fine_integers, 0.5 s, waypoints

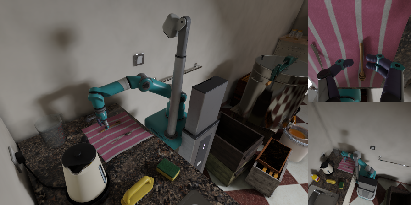R 186 483 33, 0 -7 -100, 100 1 0, 24, tips 0 -20 108, 10 19 109, -10 19 109. Camera -572 801 744, 61 -57 -56, -66 -75 4
18613,48291,3335,21711,22006,-777,2398,0,-1955,10811,967,1884,10894,-967,1883,10894

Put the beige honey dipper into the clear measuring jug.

19117,48563,-649,21804,21906,-787,2392,0,-1968,10874,967,1871,10962,-967,1871,10962
